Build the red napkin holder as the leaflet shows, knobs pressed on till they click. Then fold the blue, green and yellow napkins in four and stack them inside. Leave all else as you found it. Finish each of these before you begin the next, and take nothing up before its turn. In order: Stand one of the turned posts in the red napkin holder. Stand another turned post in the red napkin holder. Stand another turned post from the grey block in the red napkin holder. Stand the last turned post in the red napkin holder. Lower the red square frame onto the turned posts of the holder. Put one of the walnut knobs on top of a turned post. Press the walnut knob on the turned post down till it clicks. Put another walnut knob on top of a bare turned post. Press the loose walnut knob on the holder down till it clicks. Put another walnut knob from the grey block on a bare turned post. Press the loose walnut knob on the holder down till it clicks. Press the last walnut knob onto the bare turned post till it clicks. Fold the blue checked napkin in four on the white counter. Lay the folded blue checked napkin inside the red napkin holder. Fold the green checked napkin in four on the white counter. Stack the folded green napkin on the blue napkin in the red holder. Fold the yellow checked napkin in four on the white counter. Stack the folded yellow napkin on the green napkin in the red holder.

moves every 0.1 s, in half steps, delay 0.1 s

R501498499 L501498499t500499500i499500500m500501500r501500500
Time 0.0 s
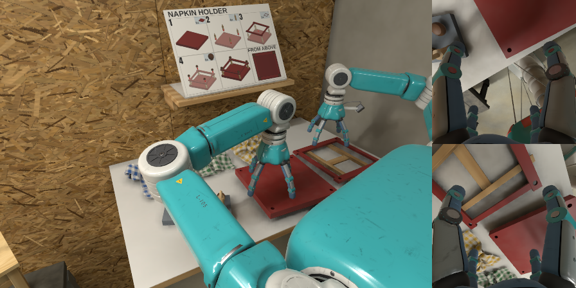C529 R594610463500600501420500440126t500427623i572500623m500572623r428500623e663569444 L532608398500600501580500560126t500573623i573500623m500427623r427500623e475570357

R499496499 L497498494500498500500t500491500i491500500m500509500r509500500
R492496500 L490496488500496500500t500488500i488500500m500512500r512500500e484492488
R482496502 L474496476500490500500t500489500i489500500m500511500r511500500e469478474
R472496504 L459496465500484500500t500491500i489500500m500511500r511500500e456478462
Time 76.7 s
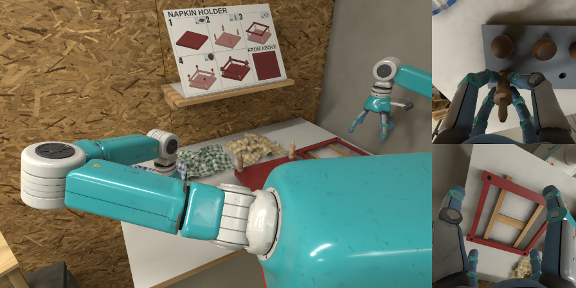C529 R636608469500600500400500496126t500427623i572500623m500572623r428500623e681573415 L461635407500600500569500572016t500514623i515500622m500485623r486500623e428562346

Lt500473480i464500470m500537468r537500467
Lm500537469r537500468
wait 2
L500494500
L500490500
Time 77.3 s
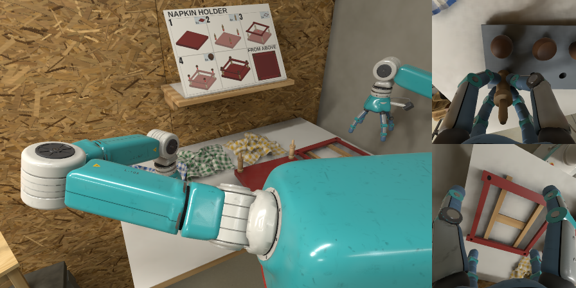C529 R636608469500600500400500496126t500427623i572500623m500572623r428500623e681573415 L461635407500600500569500572014t500513622i515500622m500486622r487500623e428562346

L501484499
L500476497
L500468497
L500462500
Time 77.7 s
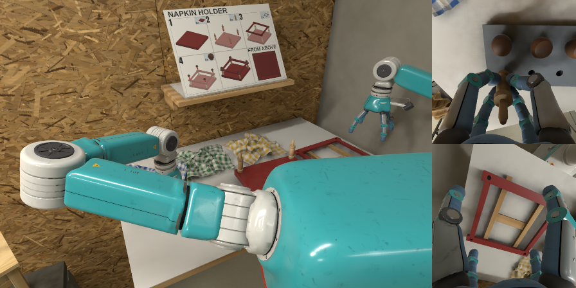C529 R636608469500600500400500496126t500427623i572500623m500572623r428500623e681573415 L461632407500600500569500572014t500513622i515500622m500486622r487500623e428561345

L503452500
L507444501
L523448502
L541460503
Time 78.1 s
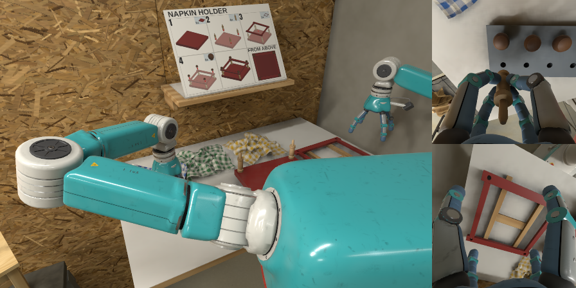C529 R636608469500600500400500496126t500427623i572500623m500572623r428500623e681573415 L462621407500600500569500572014t500513622i515500622m500486622r487500623e429559344

L563474506
L580484508
L588490508e505528578
L591492508
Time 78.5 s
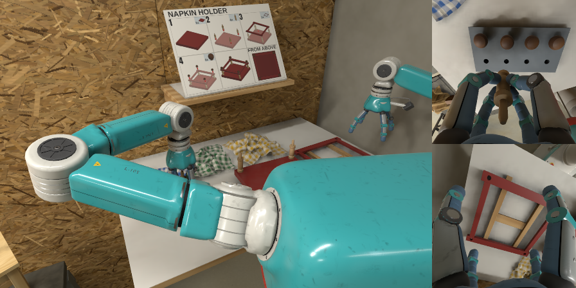C529 R636608469500600500400500496126t500427623i572500623m500572623r428500623e681573415 L477616409500600500569500572014t500513622i515500622m500486622r487500623e429564357

L589492506501500499500
L589494503
L589498498
L589500492
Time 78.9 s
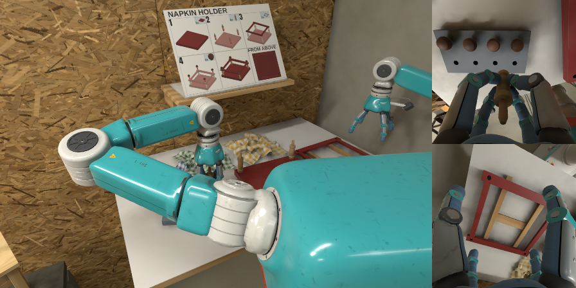C529 R636608469500600500400500496126t500427623i572500623m500572623r428500623e681573415 L496615410500600500569500572014t500513622i515500622m500486622r487500623e435570377

L589502486
L588504481
L588506478
L587506479
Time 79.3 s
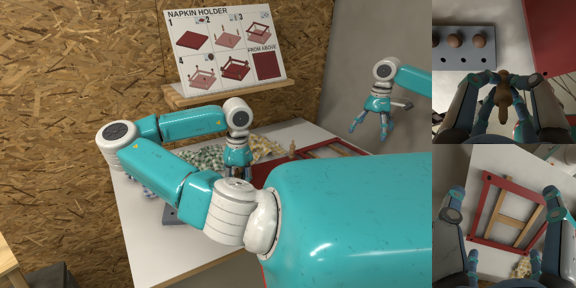C529 R636608469500600500400500496126t500427623i572500623m500572623r428500623e681573415 L516616407500600500569500572014t500513622i515500622m500486622r487500623e447573395

L583506481
L576504483
L557502485t500474482i464500470
L535502489
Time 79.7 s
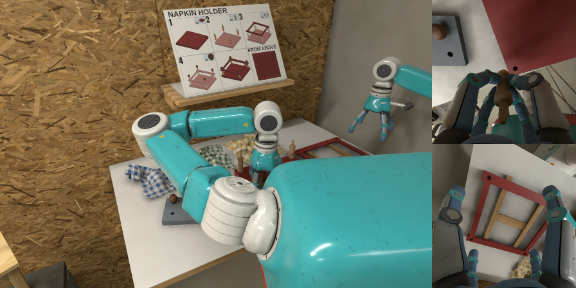C529 R636608469500600500400500496126t500427623i572500623m500572623r428500623e681573415 L531618404500600500569500572014t500513622i515500622m500486622r487500623e460574406

L515500495
hold
hold
hold
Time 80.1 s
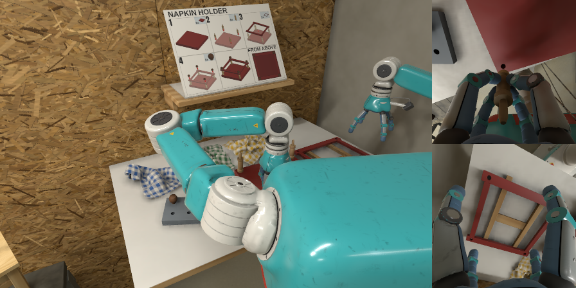C529 R636608469500600500400500496126t500427623i572500623m500572623r428500623e681573415 L536619403500600500569500572014t500513622i515500622m500486622r487500623e464575409

L500500497
L498504496
L498510496
L500512494
L500514494
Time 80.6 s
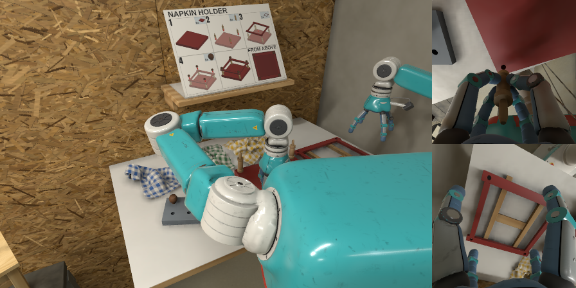C529 R636608469500600500400500496126t500427623i572500623m500572623r428500623e681573415 L536621402500600500569500572014t500513622i515500622m500486622r487500623e464576409

L498514496
L498512496e499502499
L498506496499500499500
L500500497
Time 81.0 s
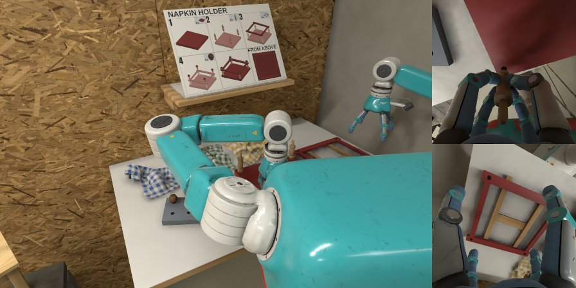C529 R636608469500600500400500496126t500427623i572500623m500572623r428500623e681573415 L536624402500600500569500572014t500513622i515500622m500486622r487500623e464577409

hold
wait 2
L500502500
L500504500
L500506497
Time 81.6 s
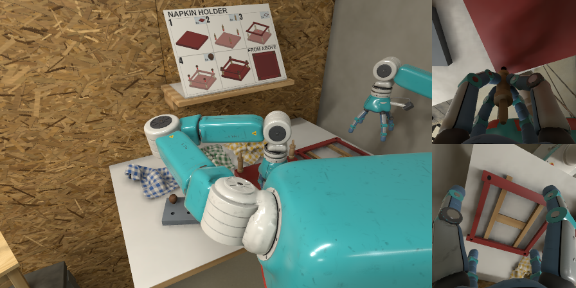C529 R636608469500600500400500496126t500427623i572500623m500572623r428500623e681573415 L536624402501600499569500572014t500513622i515500622m500486622r487500623e463578409

L500506497
L500506497
L501504499i464499469m499537468r537499467
L501504499
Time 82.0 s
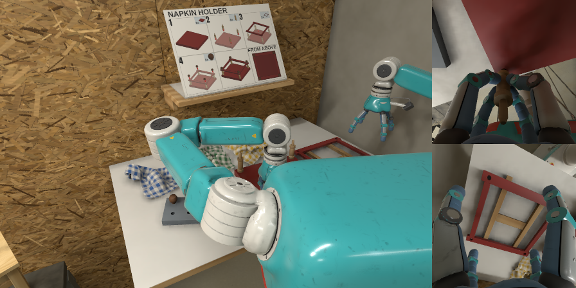C529 R636608469500600500400500496126t500427623i572500623m500572623r428500623e681573415 L536626402501600499569500572014t500513622i515500622m500486622r487500623e463579409

L500506500
L499506499
L500508497t500471478i461499463m499540462r540499461
L499498499t500468473i458499455m500543454r543499453
